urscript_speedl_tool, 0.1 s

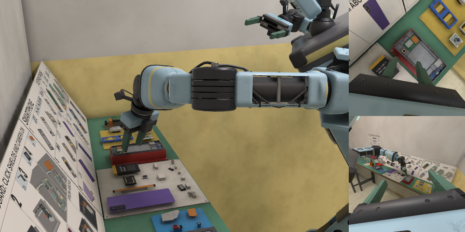R 308 140 1524, -75 7 -65, -63 -37 69, 110. L -146 438 1175, -31 90 30, 68 -1 73, 48. Base. Camera 501, -1 29 96, 100 4 0

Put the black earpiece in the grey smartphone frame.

speedl(in_tool([0.000, 0.000, 0.000, 0.00, 0.00, 0.00]), a=5) # right
rq_move(0) # right
speedl(in_tool([-0.067, 0.010, -0.029, 0.37, -0.04, -0.63]), a=5) # left
rq_move(139) # left
set_base([0.000, 0.000, 0.00])
